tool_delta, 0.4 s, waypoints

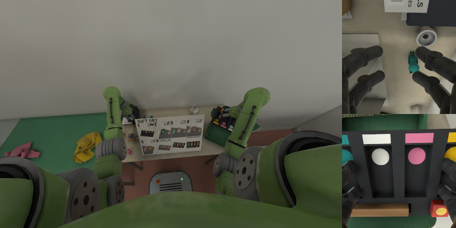R 359 609 330, 3 99 11, -87 -3 48, 100, tips 18 -58 148, 18 58 148, -18 58 148, -18 -58 148. L -253 712 421, 27 96 1, -6 0 100, 39, tips 18 27 147, 18 -28 146, -18 -26 147, -18 26 147. Base. Head -5 58. Camera 1654, 0 85 53, 100 0 0

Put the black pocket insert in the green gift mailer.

R504451651502513496485t500532499i500450494m500451495r500550494 L500500500500500500501t500500500i500500500m500500500r500500500 B500500500
